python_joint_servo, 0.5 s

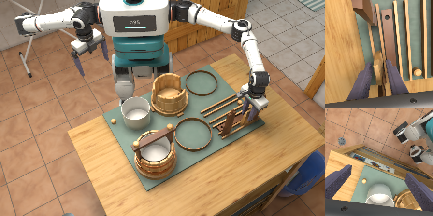R joints 115 49 -81 118 -61 106 31, 340 -190 279, 0 0 -100, -69 73 0, 128. L joints 92 60 -93 59 -89 90 -61, 524 524 97, 0 0 -100, -87 -49 0, 33. Torso joints 385. Base. Camera 1320 127 1282, -58 -1 -81, 2 100 -2
right.servo_j([2.009, 0.851, -1.409, 2.054, -1.066, 1.850, 0.542])
right.gripper.move(0.128)
left.servo_j([1.609, 1.040, -1.616, 1.027, -1.553, 1.569, -1.073])
left.gripper.move(0.033)
torso.move(0.385)
base.move(0.000, 0.000, 0.000)

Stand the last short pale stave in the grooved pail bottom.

left.servo_j([1.608, 1.039, -1.616, 1.026, -1.553, 1.569, -1.073])
left.gripper.move(0.000)
